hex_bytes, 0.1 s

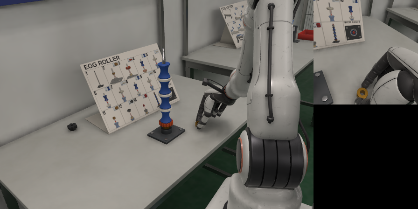R 148 596 1028, -42 91 1, 3 0 100, 13, tips 22 40 177, 22 87 178, 9 62 106, -14 57 94, -30 55 84. Base. Camera 617, -2 44 90, 100 5 0

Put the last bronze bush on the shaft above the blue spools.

800800800800800800FFF8078497EC80E7B97E88007FA7E78008007EB8068077EC800800800
